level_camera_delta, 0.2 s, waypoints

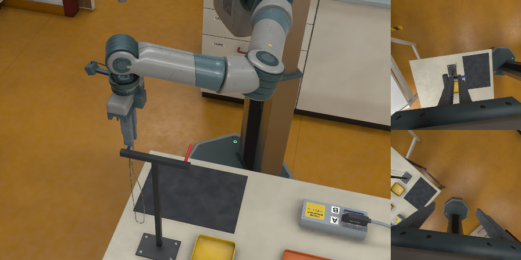R -220 775 1385, 0 100 0, -34 0 94, 128. L -144 923 896, 0 100 0, 24 0 97, 13. Camera 1337, 1 71 71, 100 -2 0

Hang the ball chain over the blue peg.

R500500500500500500500 L500500500500500500500
